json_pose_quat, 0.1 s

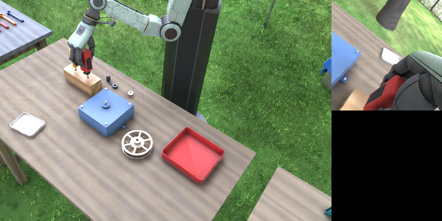R 327 -416 172, 0 0 -100, 91 -41 0, 35, tips 20 29 148, 31 83 150, 8 83 150, -13 52 68. Camera 1288 113 1021, -67 -10 -74, -22 97 7
{"arm": {"position": [0.327, -0.416, 0.172], "rotation": [0.002, -0.839, -0.544, -0.001], "gripper": 0.035, "thumb": [0.020, 0.029, 0.148], "index": [0.031, 0.083, 0.150], "middle": [0.008, 0.083, 0.150], "ring": [-0.013, 0.052, 0.068]}}

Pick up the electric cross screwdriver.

{"arm": {"position": [0.327, -0.415, 0.170], "rotation": [0.002, -0.839, -0.544, 0.000], "gripper": 0.021, "thumb": [0.024, 0.069, 0.134], "index": [0.028, 0.061, 0.143], "middle": [0.008, 0.064, 0.142], "ring": [-0.013, 0.051, 0.068]}}
